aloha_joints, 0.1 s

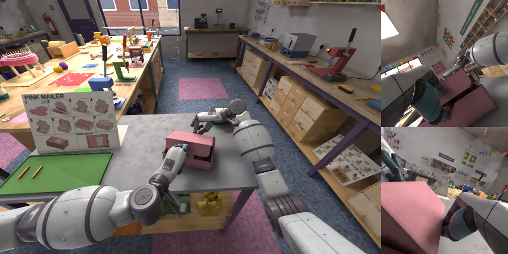R joints 57 14 -15 81 80 -87 -48, 746 -31 58, -14 44 -89, 26 88 40, 0, tips 19 49 154, 25 65 155, 9 55 93. L joints 60 50 -79 137 145 65 -96, 568 27 99, 67 -23 -70, -67 22 -71, 21, tips 21 -29 153, 22 -87 155, 8 -55 93. Torso joints 483. Base. Head 0 42. Camera 197 0 604, 74 0 -67, 0 -100 0
[1.041, 0.878, -1.372, 2.398, 2.538, 1.132, -1.682, 0.18, 0.021, -0.029, 0.153, 0.022, -0.087, 0.155, 0.008, -0.055, 0.093, 0.999, 0.246, -0.268, 1.410, 1.395, -1.512, -0.836, 0.00, 0.019, 0.049, 0.154, 0.025, 0.065, 0.155, 0.009, 0.055, 0.093, 0.483, 0.000, 0.000, 0.000, 0.000, 0.733]

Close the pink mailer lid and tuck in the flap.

[1.035, 0.877, -1.375, 2.391, 2.531, 1.130, -1.679, 0.19, 0.021, -0.029, 0.153, 0.021, -0.089, 0.155, 0.008, -0.054, 0.094, 0.998, 0.246, -0.268, 1.411, 1.395, -1.512, -0.837, 0.00, 0.021, 0.052, 0.153, 0.025, 0.065, 0.156, 0.009, 0.055, 0.093, 0.483, 0.000, 0.000, 0.000, -0.001, 0.733]
